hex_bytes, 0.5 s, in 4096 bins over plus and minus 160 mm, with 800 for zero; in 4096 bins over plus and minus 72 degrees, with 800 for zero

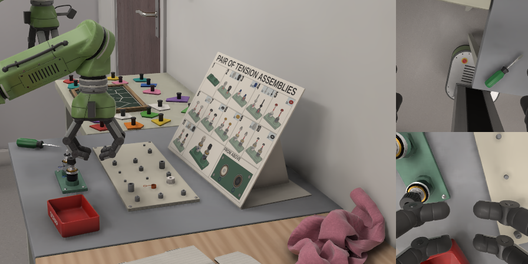R -215 512 1306, 0 100 -7, 100 1 5, 20, tips 19 -18 130, 18 18 131, -18 18 131, -18 -18 131. L -401 386 1689, 0 100 0, 48 0 -88, 126, tips 18 74 147, 18 -74 147, -18 -74 147, -18 74 147. Base. Camera 587, 1 32 95, 100 -2 0

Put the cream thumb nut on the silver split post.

829DB19207FC8007D8D74800800800800800800800800800800800800804800802800800800000800800800800800800800800800800800800800800800
